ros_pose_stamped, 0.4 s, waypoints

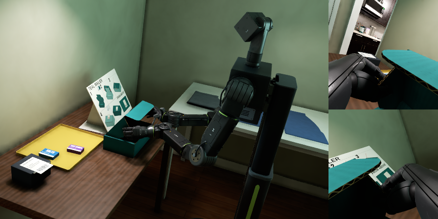R 576 -128 144, 91 20 -35, 29 -93 22, 2, tips 15 30 105, 20 46 107, 4 44 104, -10 47 101, -23 42 91. L 578 122 147, 91 -21 -35, -30 -93 -23, 0, tips 15 -35 105, 18 -47 106, 3 -43 105, -10 -46 102, -23 -42 91. Base. Camera 31 1442 913, 24 -88 -40, -94 -32 13
right_pose: {position: {x: 0.5761, y: -0.1283, z: 0.1445}, orientation: {x: 0.802, y: 0.186, z: 0.568, w: 0.007}}
right_gripper: {position: 0.0022}
right_thumb: {thumb_x: 0.0152, thumb_y: 0.0301, thumb_z: 0.1050}
right_index: {index_x: 0.0203, index_y: 0.0460, index_z: 0.1066}
right_middle: {middle_x: 0.0040, middle_y: 0.0438, middle_z: 0.1042}
right_ring: {ring_x: -0.0098, ring_y: 0.0466, ring_z: 0.1012}
right_little: {little_x: -0.0234, little_y: 0.0421, little_z: 0.0912}
left_pose: {position: {x: 0.5778, y: 0.1224, z: 0.1474}, orientation: {x: -0.799, y: 0.192, z: -0.570, w: 0.005}}
left_gripper: {position: 0.0000}
left_thumb: {thumb_x: 0.0148, thumb_y: -0.0351, thumb_z: 0.1045}
left_index: {index_x: 0.0182, index_y: -0.0473, index_z: 0.1061}
left_middle: {middle_x: 0.0029, middle_y: -0.0434, middle_z: 0.1046}
left_ring: {ring_x: -0.0102, ring_y: -0.0457, ring_z: 0.1017}
left_little: {little_x: -0.0229, little_y: -0.0416, little_z: 0.0913}
base: {forward: 0.0000, left: 0.0000, turn_left: 0.000}

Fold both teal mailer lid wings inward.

right_pose: {position: {x: 0.5768, y: -0.1271, z: 0.1443}, orientation: {x: 0.802, y: 0.187, z: 0.568, w: 0.006}}
right_gripper: {position: 0.0217}
right_thumb: {thumb_x: 0.0130, thumb_y: 0.0234, thumb_z: 0.1048}
right_index: {index_x: 0.0185, index_y: 0.0619, index_z: 0.1043}
right_middle: {middle_x: 0.0039, middle_y: 0.0538, middle_z: 0.1052}
right_ring: {ring_x: -0.0098, ring_y: 0.0556, ring_z: 0.1022}
right_little: {little_x: -0.0235, little_y: 0.0534, little_z: 0.0912}
left_pose: {position: {x: 0.5776, y: 0.1208, z: 0.1465}, orientation: {x: -0.799, y: 0.194, z: -0.569, w: 0.003}}
left_thumb: {thumb_x: 0.0108, thumb_y: -0.0501, thumb_z: 0.0976}
left_index: {index_x: 0.0171, index_y: -0.0360, index_z: 0.1020}
left_middle: {middle_x: 0.0034, middle_y: -0.0394, middle_z: 0.1025}
left_ring: {ring_x: -0.0102, ring_y: -0.0448, ring_z: 0.1017}
base: {forward: 0.0001, left: 0.0000, turn_left: 0.000}
